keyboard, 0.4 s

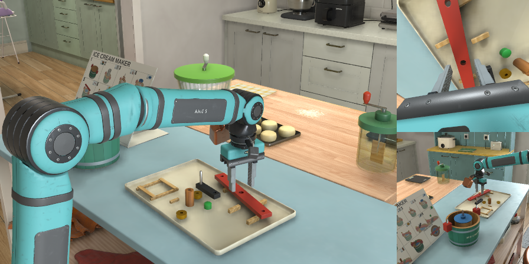R 110 638 1171, 0 100 0, -90 0 -45, 49. Camera 691, 0 38 92, 100 1 0

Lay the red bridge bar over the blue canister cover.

> a1 f18 k1
